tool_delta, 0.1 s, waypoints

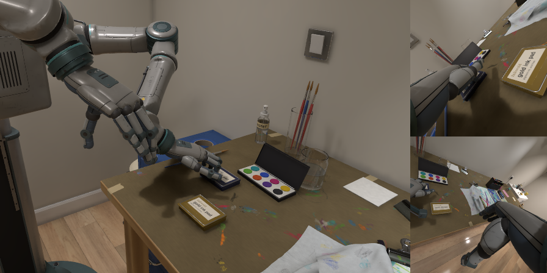R -125 243 465, 1 100 0, 98 -1 -19, 93, tips 15 -10 122, 21 103 119, 4 105 123, -13 105 119, -28 101 98. L 10 460 697, 22 97 5, -95 23 -22, 0, tips 65 -96 79, 23 -88 110, 4 -96 114, -14 -87 111, -33 -77 96. Camera 469, 2 42 91, 100 -6 0

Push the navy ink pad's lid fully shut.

R500504501500500500500 L493479464494499500500t500499500i500500500m502506504r500499500l500500500
